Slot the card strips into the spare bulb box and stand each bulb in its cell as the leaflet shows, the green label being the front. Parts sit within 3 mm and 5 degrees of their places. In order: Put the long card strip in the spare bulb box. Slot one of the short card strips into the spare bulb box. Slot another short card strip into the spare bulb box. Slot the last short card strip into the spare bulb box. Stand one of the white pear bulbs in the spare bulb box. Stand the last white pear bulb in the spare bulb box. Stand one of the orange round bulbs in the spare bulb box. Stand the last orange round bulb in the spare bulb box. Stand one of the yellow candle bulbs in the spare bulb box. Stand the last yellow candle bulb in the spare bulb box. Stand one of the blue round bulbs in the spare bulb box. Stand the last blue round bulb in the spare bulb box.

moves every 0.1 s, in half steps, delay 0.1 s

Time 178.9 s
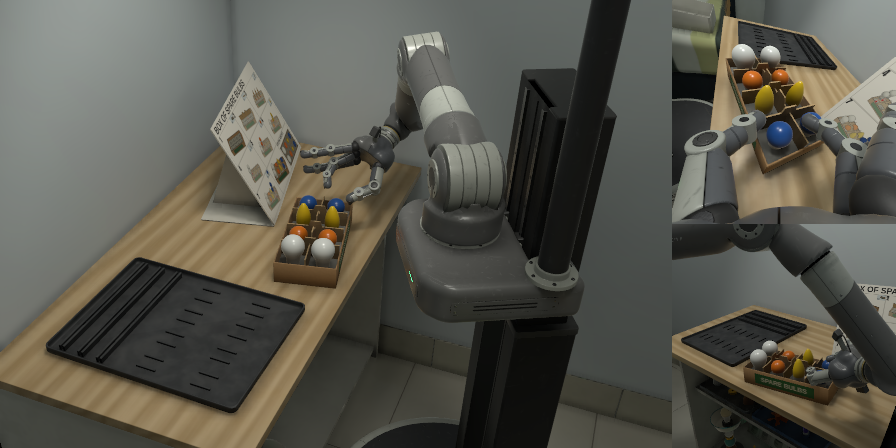C534 R513757682441543432420480556048t500463676i530625657m500535678r470620661e552659658

R505444484520488484500r500503497
R506446483522486483500r500503497
R506446483524486482500r500503497
R506446483524486482500r500503497
R504452483522486481500r500503497
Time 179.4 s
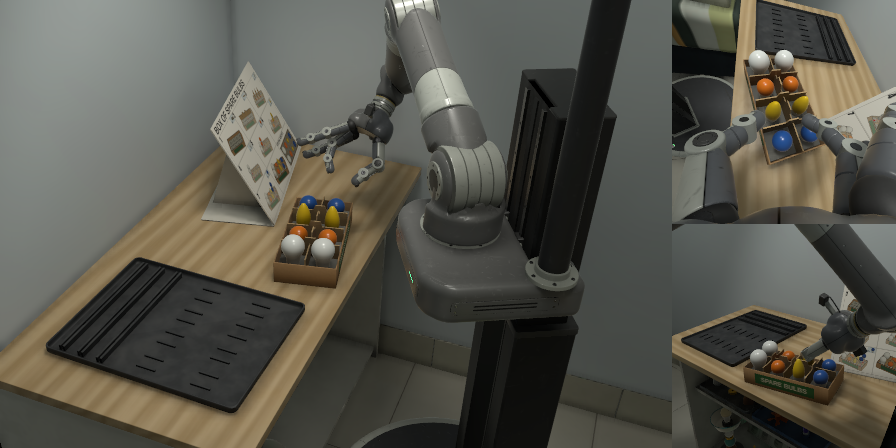C534 R515743677457566438411482543048t500463676i530625657m500535678r470618663e543633645

R502458485518488483500r500503497e464438449
R503468488513490487500
R503480492510492492500r500505496
Rr500506495
R500498500
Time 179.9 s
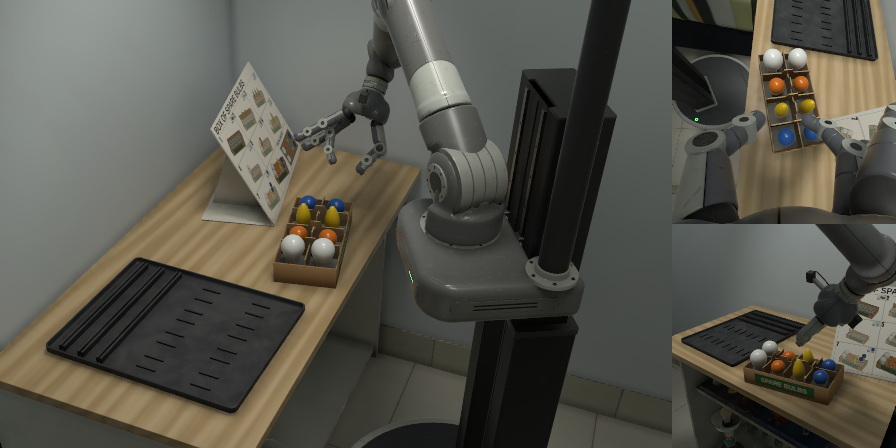C534 R516736675469577444407487534048t500463676i530625657m500535678r470618663e538621636

Rr500505496
Rr500505496
Rr500505496
Rr500503497
hold
